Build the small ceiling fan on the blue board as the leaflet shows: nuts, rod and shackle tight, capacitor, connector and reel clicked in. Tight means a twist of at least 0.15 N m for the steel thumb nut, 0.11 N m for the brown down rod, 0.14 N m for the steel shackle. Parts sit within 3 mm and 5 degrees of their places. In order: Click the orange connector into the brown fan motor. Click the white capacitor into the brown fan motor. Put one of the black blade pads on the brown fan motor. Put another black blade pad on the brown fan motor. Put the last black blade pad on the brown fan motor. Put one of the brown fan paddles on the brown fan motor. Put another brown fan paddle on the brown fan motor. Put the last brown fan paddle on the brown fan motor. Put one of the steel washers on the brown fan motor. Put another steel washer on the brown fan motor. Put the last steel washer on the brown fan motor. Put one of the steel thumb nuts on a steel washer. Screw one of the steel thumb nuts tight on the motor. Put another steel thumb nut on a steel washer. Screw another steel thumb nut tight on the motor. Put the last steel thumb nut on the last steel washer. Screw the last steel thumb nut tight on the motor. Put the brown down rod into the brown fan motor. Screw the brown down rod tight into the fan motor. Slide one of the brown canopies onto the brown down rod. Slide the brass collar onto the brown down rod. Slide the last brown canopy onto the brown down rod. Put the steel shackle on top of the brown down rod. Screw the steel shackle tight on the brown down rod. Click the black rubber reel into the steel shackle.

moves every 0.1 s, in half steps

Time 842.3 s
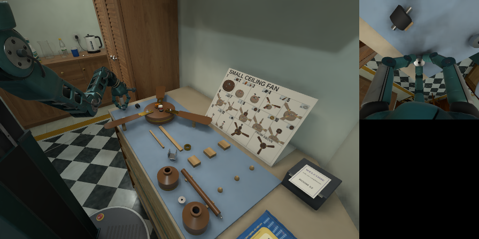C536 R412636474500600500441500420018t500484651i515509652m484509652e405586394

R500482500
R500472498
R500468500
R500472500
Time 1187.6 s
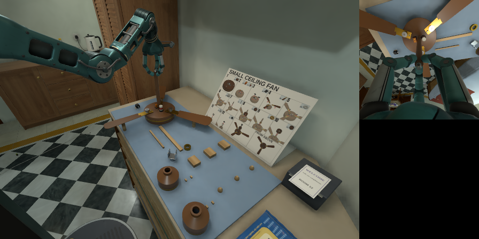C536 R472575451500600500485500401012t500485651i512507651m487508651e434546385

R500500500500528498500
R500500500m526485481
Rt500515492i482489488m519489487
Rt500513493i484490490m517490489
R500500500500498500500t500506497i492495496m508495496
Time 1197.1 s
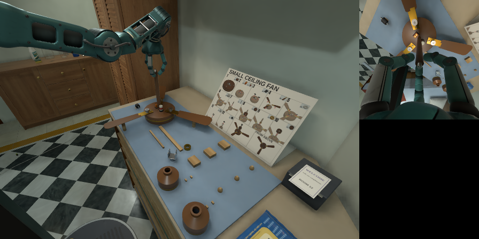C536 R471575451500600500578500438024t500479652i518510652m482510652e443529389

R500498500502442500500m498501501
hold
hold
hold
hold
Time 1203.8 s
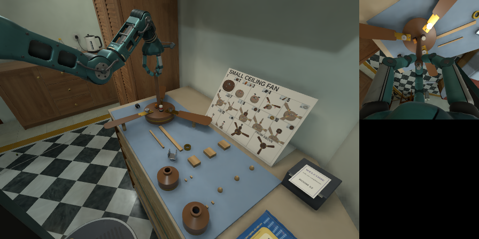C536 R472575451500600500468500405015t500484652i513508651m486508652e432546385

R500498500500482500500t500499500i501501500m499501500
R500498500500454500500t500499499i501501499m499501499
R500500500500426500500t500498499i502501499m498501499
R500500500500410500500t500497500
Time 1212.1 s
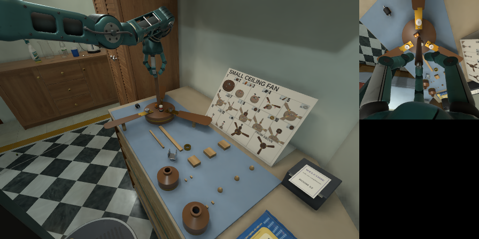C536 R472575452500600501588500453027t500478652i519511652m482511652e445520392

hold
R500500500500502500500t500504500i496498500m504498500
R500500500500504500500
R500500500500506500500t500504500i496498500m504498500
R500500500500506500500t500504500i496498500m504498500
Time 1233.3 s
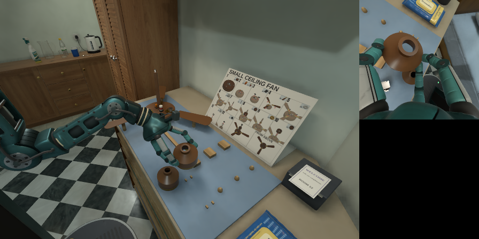C536 R496604344551574456425513435056t500416651i511506655m489506655e397581330

R465440608494460503500
R469440609492456503500
R471440611495456505500
R472442613495456505500
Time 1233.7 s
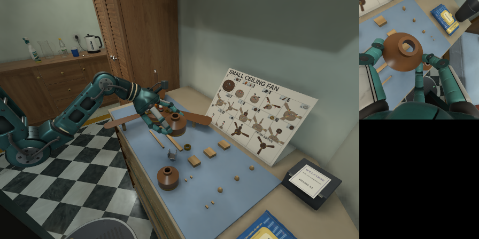C536 R490591367561574470449508415056t500416651i511506655m489506655e399581332

R472444615494456503500
R472444617496456503500
R474444615496456503500
R474440613496456501500
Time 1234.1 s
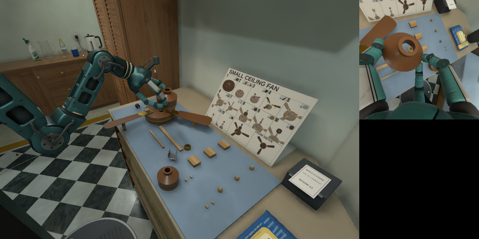C536 R484579392567574488478504403056t500416651i511506655m489506655e406579342

R473438611496456501500
R471436611496456499500
R473436609495458495500
R473440609497458492500
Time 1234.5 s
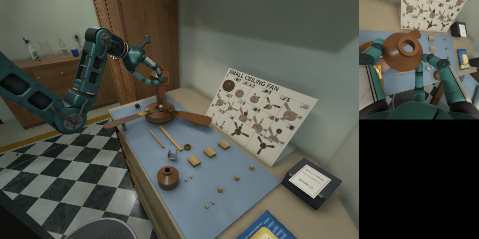C536 R478566417570572507509500400056t500416651i511506655m489506655e414574357

R475450609497458490500
R478476602499462490500
R485502591499466490500
R489528566501476492500
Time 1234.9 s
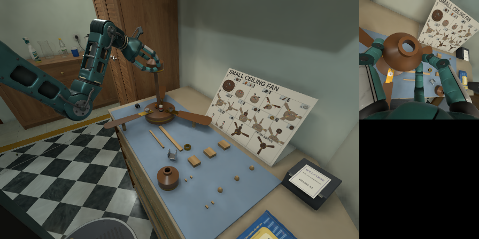C536 R474562438570567524535496406056t500416651i511506655m489506655e416569367

R496548541503486493500
R499558518502492498500
R501554504
R500544498
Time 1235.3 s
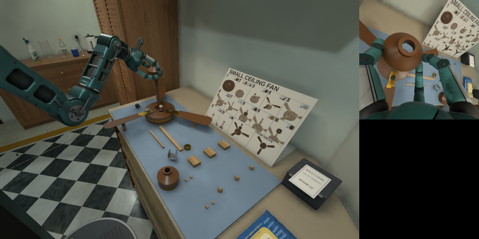C536 R474573442570566528539496408056t500416651i511506655m489506655e413572363

R500532498
R500520500
R500510500
R500504500
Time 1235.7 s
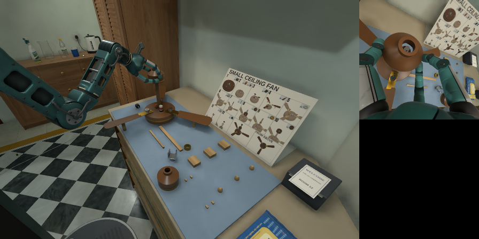C536 R474577442570565528539497408056t500416651i511506655m489506655e412573361

R500502498
hold
hold
hold
R500506500
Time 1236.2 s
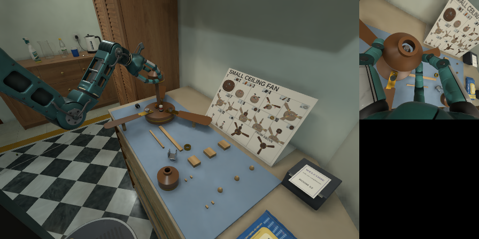C536 R474577442570565528540497408056t500416651i511506655m489506655e412573361

R500512500
R500514500500500498500
R500512500
R498510500
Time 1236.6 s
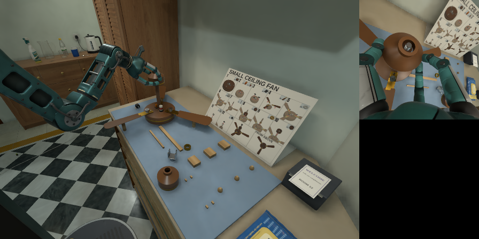C536 R474580442571565528539496408056t500416651i511506655m489506655e411574359

R500506500
hold
hold
R500500500
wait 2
R500506500
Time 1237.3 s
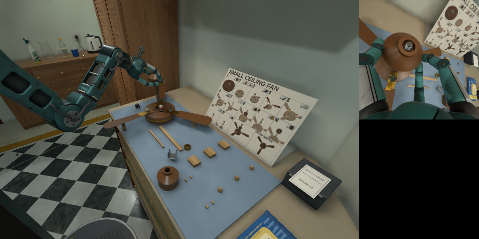C536 R474581442571565528539496408056t500416651i511506655m489506655e411574359

R500516500
R500534500
R500548500
R500562498
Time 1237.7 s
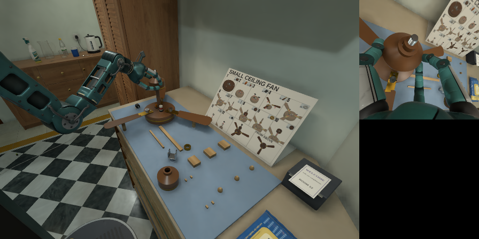C536 R474586442571565528539496408056t500416651i511506655m489506655e410575357

R500568500
R500574500
R500574500
R498570498
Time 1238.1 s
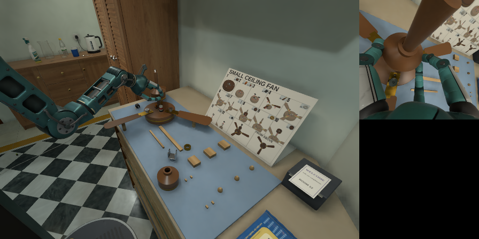C536 R474603442571565527539496408056t500416651i511506655m489506655e408576354

R498566498
R500554500
R500546500
R500536500
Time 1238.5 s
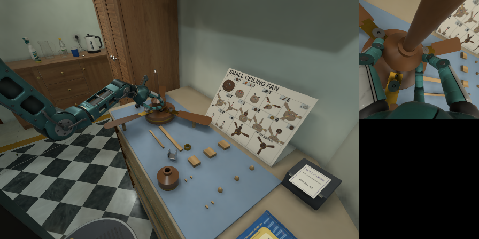C536 R474615442571565527539496408056t500416651i511506655m489506655e407577352

R500528500
R500516500
R500508500
hold
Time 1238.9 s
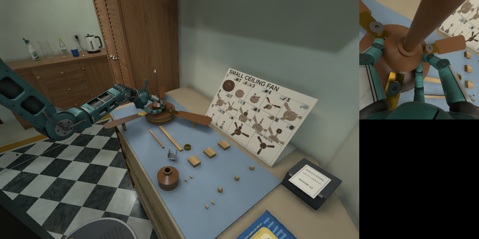C536 R474619442571565528539496408056t500416651i511506655m489506655e407577352

hold
R500502500t500518504i493496496m507496496
Rt500497500i505503500m495503500
Rt500499501
Rt500502502i505503500m495503500
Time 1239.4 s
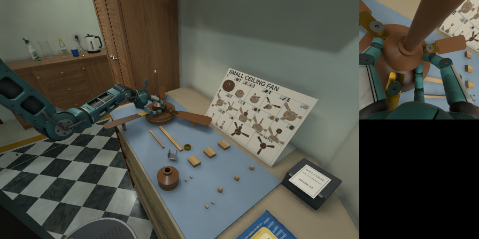C536 R473619442571565528540496408063t500414651i515509655m486508655e407577352

Rt500501502i505503500m496503500
Rt500499501m499500500
Rt500496499i500500499m501499500
Rt500490495i497498500
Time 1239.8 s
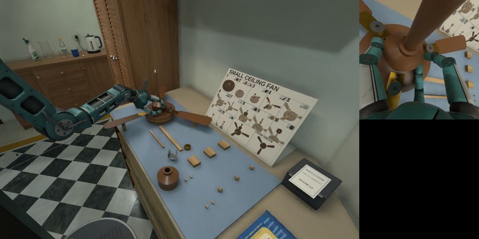C536 R473619442571565528540496408069t500411651i518510655m484509655e407577352

Rt500485492
Rt500490495i498499500
Rt500497499i500500499m499501499
Ri501501498
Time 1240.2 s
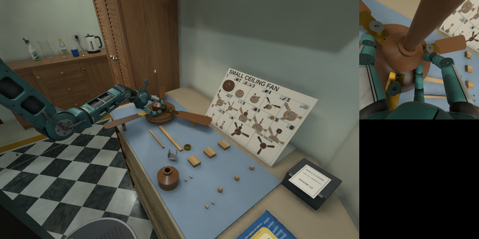C536 R474619442571565528539496408074t500400645i516509654m485509654e407577352

Rm498501499
Rt500501501
R496496499t500501501
R493490497m499500499
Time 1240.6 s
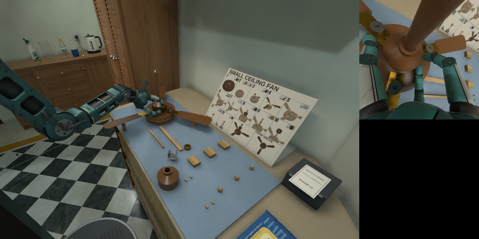C536 R473619442571565528539496408075t500401646i517510653m483510653e407577352

R489480495t500501501
R483472492
R477464491t500501501
R474458490t500502501
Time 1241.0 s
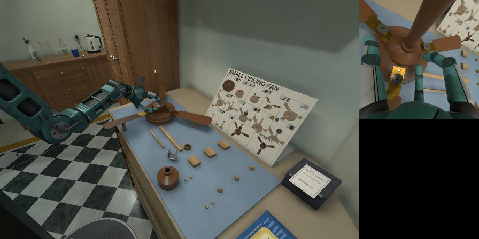C536 R470614441571565528540496408075t500402647i517510653m483510653e405578350

R470452488t500501500
R470450486t500501500
R476458489
R483474494t500499499
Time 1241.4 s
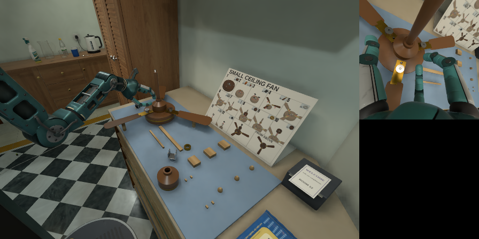C536 R463603438571565528540496408074t500403648i517510653m483510653e402579347

R492486499
R498496500
hold
hold
Rt500509503i505503499m494503499
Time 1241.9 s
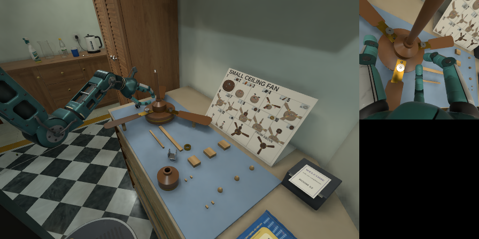C536 R463602438571565528539496408074t500402647i517510653m483510653e402579347

Rt500512505m495503499
Rt500513505i505503499m494503500
Rt500513504i507504500m492504501
Rt500511503i508504501m492505501
